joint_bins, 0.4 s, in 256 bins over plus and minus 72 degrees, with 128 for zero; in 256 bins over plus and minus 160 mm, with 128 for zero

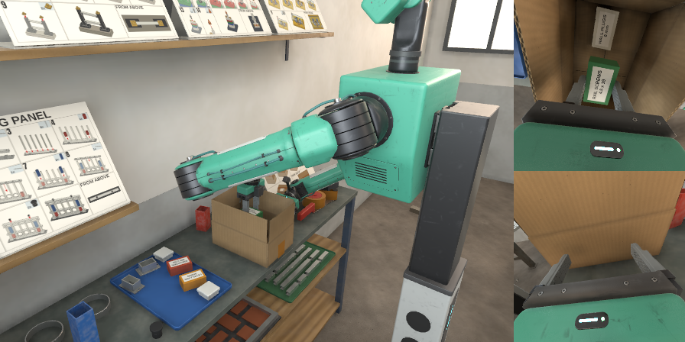R joints 30 34 -64 67 142 -57 63, 521 -96 865, -3 98 -22, 100 3 0, 110. L joints 64 24 -93 97 65 -80 78, 515 50 949, 0 0 -100, 4 -100 0, 47. Torso joints 835. Base. Camera -259 976 1619, 58 -72 -39, -78 -63 1

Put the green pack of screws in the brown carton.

128 128 128 128 128 128 128 255 118 123 122 112 120 142 124 96 128 128 128 128
